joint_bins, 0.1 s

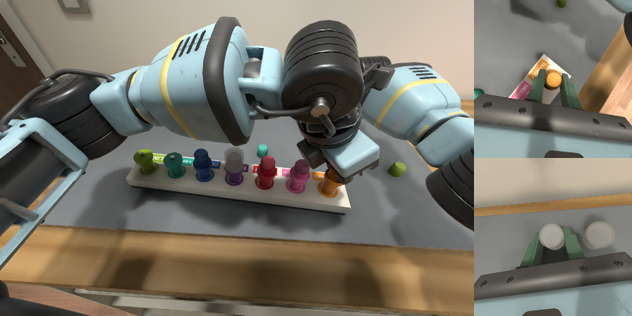R joints 117 8 -74 28 -106 48 2, 849 -147 31, 66 23 -71, 30 -95 -3, 35. L joints 123 8 -76 101 -103 78 32, 471 -123 105, 24 -44 -86, -88 -47 -1, 25. Torso joints 325. Base. Head 10 46. Camera 219 14 367, 68 12 -72, 17 -98 0

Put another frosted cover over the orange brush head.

129 133 128 138 129 132 129 76 126 129 128 128 128 127 128 92 128 128 128 128 128 128
